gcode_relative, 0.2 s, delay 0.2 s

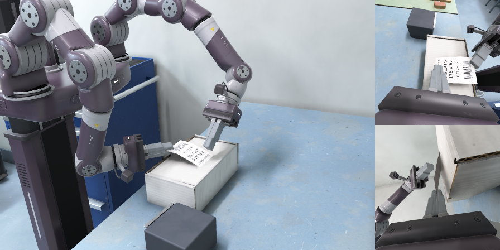R 395 -44 115, 74 67 -1, -1 0 -100, 0. L 511 -18 133, -15 -69 -71, -98 21 0, 0. Base. Camera 852 -823 571, -41 82 -40, 90 43 -5

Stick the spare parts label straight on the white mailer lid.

T1 G91 G1 X0.0 Y0.0 Z0.0 A0.0 B0.0 C0.0 S0.0
T2 G91 G1 X-0.5 Y-0.9 Z-8.7 A0.0 B0.0 C0.0 S0.4
